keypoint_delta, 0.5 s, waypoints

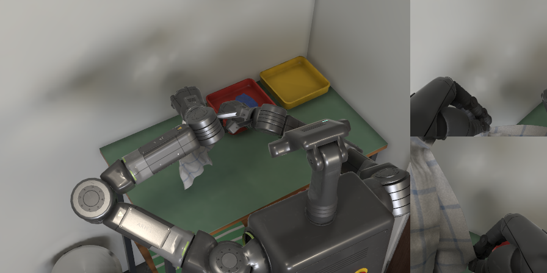R 33 1402 1228, -36 93 9, -44 -26 86, 0, tips 14 40 125, 26 47 125, 7 49 126, -10 40 61, -21 39 55. L -48 1256 1167, -14 90 41, 28 43 -86, 0, tips 16 -43 126, 25 -47 125, 7 -48 126, -10 -43 56, -22 -42 51. Base. Camera 1588, -1 76 65, 100 1 0

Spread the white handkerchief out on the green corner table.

R520440509522504530521502529t503526489i495489495m498487493r500501496l500501497 L478508501t501474489i496510495m497513492r500500500l500500500 B500500500
